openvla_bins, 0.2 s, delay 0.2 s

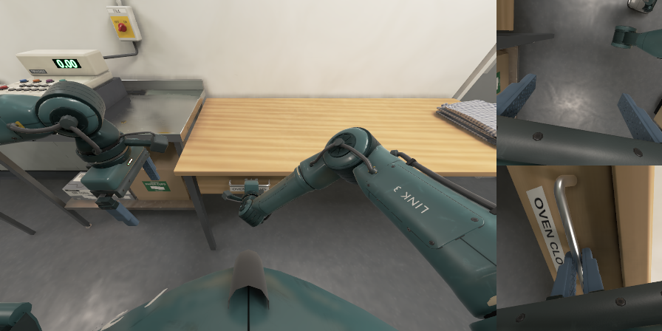R 11 79 698, 0 -28 96, 0 -96 -28, 10. L -236 69 388, 3 71 71, 0 71 -71, 110. Base. Head 0 43. Camera 1280, 0 -73 -68

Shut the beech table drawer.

128 128 128 128 128 128 59 128 128 128 128 128 128 254 128 128 128 128 128
